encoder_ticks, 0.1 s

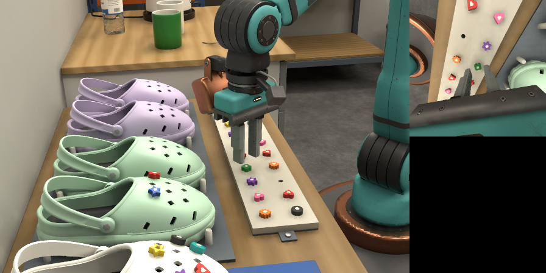R joints -54 -4 116 0 68 91, 374 431 42, 0 0 -100, 60 80 0, 27. Camera 264 1239 446, 20 -89 -41, -98 -21 -3
1433,2003,3367,2046,2819,3084,27

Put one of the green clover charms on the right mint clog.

1433,2005,3370,2045,2814,3084,27
